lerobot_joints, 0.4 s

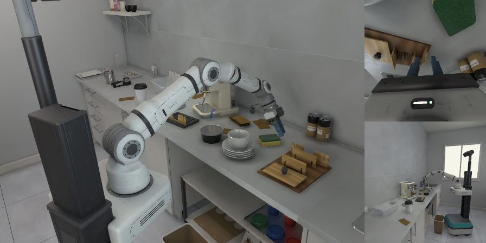R joints 18 60 60 -34 55 83, 730 -329 105, 0 -48 -88, 99 11 -5, 30. Torso joints 520. Base. Camera -544 -682 758, 74 53 -41, 56 -83 -6
{"j1.pos": 18.4, "j2.pos": 60.3, "j3.pos": 59.9, "j4.pos": -33.7, "j5.pos": 54.8, "j6.pos": 83.3, "grip.pos": 27, "t1.pos": 519.9, "forward.pos": 0.0, "left.pos": 0.0, "turn_left.pos": 0.0}

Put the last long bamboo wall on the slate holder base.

{"j1.pos": 21.2, "j2.pos": 69.5, "j3.pos": 44.1, "j4.pos": -39.4, "j5.pos": 66.2, "j6.pos": 96.1, "grip.pos": 27, "t1.pos": 519.9, "forward.pos": 0.0, "left.pos": 0.0, "turn_left.pos": 0.0}
